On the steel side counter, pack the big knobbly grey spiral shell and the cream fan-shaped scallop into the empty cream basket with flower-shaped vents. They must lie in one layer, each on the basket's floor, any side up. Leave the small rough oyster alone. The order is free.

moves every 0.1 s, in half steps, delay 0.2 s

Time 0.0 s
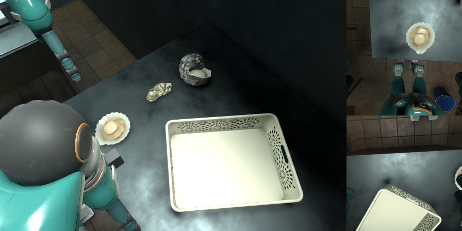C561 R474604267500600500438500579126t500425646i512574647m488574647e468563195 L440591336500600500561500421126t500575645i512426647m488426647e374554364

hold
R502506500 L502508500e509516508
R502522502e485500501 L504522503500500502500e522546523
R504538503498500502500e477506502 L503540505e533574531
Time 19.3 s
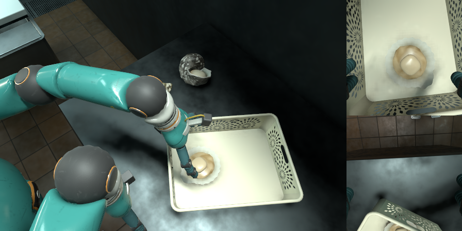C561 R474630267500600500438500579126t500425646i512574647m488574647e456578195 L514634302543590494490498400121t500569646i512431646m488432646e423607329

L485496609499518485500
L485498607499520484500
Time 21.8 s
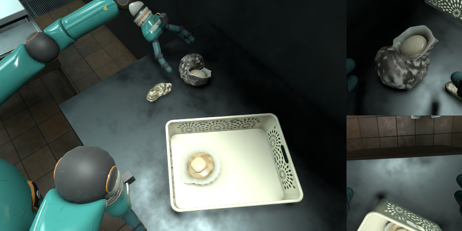C561 R474630267500600500438500579126t500425646i512574647m488574647e456578195 L507644386571560463446512417121t500569646i512431646m488432646e399630382

L538536483
L534528484t500496500i500505500m500505500
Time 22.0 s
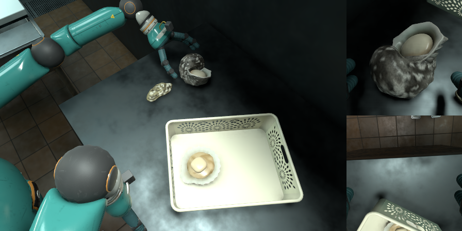C561 R474630267500600500438500579126t500425646i512574647m488574647e456578195 L512649384572558462446512417121t500569646i512431646m488432646e402634380

L527520487t500495500i500506500m500506500
L518514491i500506500m500506500
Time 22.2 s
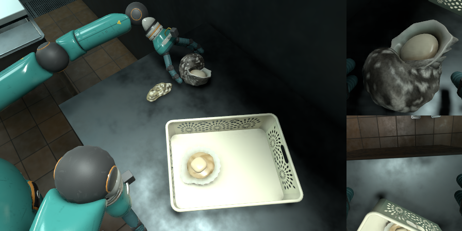C561 R474630267500600500438500579126t500425646i512574647m488574647e456578195 L516653382572557461446512417121t500569646i512431646m488432646e406635377

L509508496t500497500i500506500m500505500
Lt500503500i500506500m500505500
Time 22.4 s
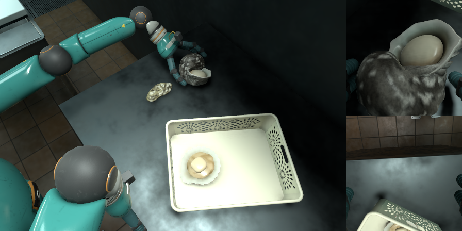C561 R474630267500600500438500579126t500425646i512574647m488574647e456578195 L519655381572557461446512417112t500565646i512436646m488437646e409635373

Lt500503500i500506500m500506500
L500502502i500506500m500506500
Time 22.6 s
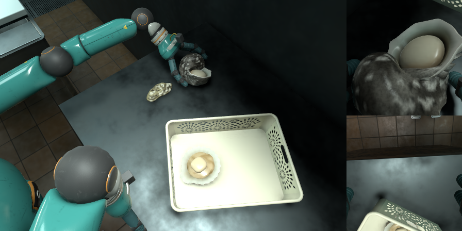C561 R474630267500600500438500579126t500425646i512574647m488574647e456578195 L519656380572557461446512417108t500565646i512439646m488439646e410635372

L500504500i500506500m500506500
L500504500i500506500m500501500
Li500506500
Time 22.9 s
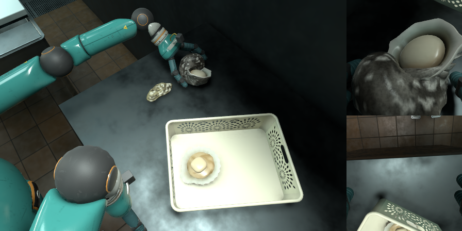C561 R474630267500600500438500579126t500425646i512574647m488574647e456578195 L519656380572557461446512417107t500568646i512444646m488443646e410635372

L500502500i500506501
L500502500t500498500i500501500m500502500
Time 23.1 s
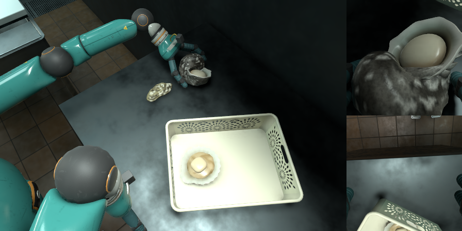C561 R474630267500600500438500579126t500425646i512574647m488574647e456578195 L519657380572557462446512417105t500568646i512447646m488445646e410636372

L500502500t500488501i500506501m500507501
L500502500t500478502i500513500m500515501
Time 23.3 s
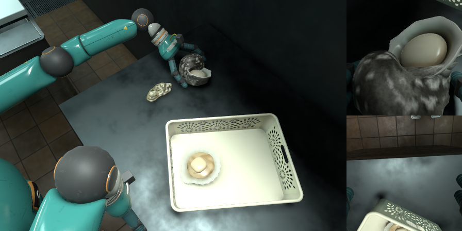C561 R474630267500600500438500579126t500425646i512574647m488574647e456578195 L519657380572557462446512417104t500568646i512449646m488444646e410636372

L500502500t500469501i500522499m500522500
L500502500t500469500i500524498m500522499
